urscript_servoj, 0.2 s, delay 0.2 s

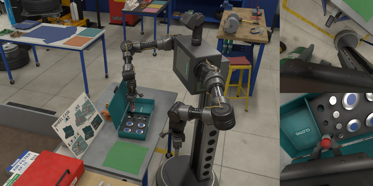R joints 83 23 -119 105 -60 -14 -159, 446 -185 955, 0 0 -100, 53 85 0, 31. L joints 94 77 -111 130 -76 -10 126, 330 451 1071, 0 0 -100, -26 -97 0, 79. Torso joints 932. Base. Camera 773 1464 2168, -19 -82 -54, -97 24 -2
servoj([1.4469, 0.4084, -2.0809, 1.8240, -1.0528, -0.2463, -2.7757]) # right
rq_move(183) # right
servoj([1.6459, 1.3453, -1.9352, 2.2673, -1.3349, -0.1691, 2.2040]) # left
rq_move(71) # left
set_torso([0.932])
set_base([0.000, 0.000, 0.0000])

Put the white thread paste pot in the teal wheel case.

servoj([1.4150, 0.3678, -2.0875, 1.7352, -1.0250, -0.2402, -2.8486]) # right
rq_move(254) # right
servoj([1.6454, 1.3468, -1.9353, 2.2657, -1.3336, -0.1685, 2.2008]) # left
set_base([0.000, 0.000, 0.0004])
